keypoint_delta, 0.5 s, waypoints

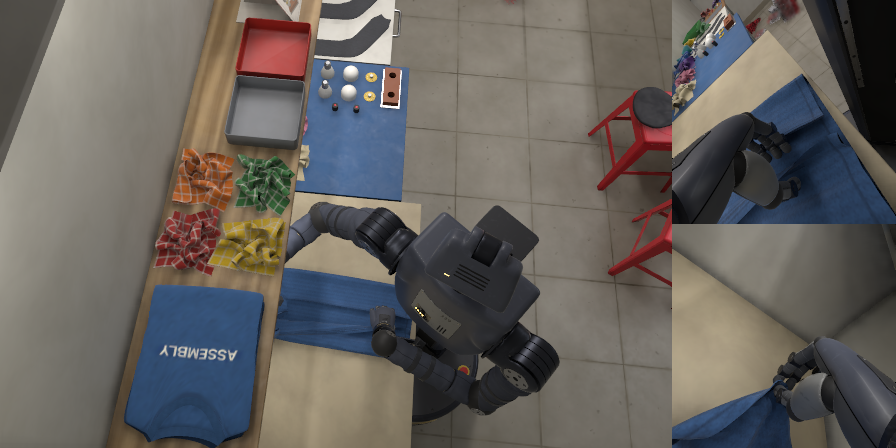R -248 1673 323, -4 98 -20, -19 -21 -96, 0, tips 15 43 121, 22 57 125, 4 58 124, -13 53 122, -28 55 110. L 181 1761 405, 0 100 -5, -11 -5 -99, 33, tips 15 -23 124, 21 -71 125, 4 -71 125, -13 -72 122, -28 -74 109. Base. Camera 1784, 1 92 39, 100 -1 0

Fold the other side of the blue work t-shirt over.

R500500500t502512495i499489496m500497499r500500500l500501500 L500501500501501510499500490t501494499i500502500m500501500r500506500l500506500 B500500500
